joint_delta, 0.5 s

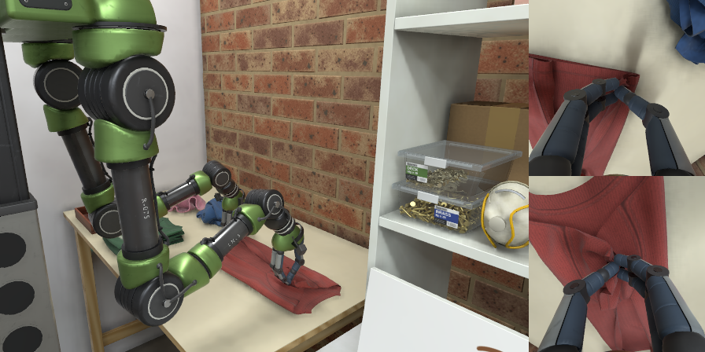R joints -9 -5 116 -13 -73 -161, 488 -180 36, 0 0 -100, -98 18 0, 0, tips 0 -6 145, 12 5 146, -12 5 147. L joints -8 6 103 -11 -70 -163, 561 173 29, 0 0 -100, 99 15 0, 0, tips 0 5 146, 12 -5 146, -12 -5 146. Torso joints 603. Base. Camera -162 -878 587, 61 75 -27, 77 -63 0

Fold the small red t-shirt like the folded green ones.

R496490510498498503500t500523484i500483490m500482489 L499497503499499500500t500476483i500518490m500518490 B500500500
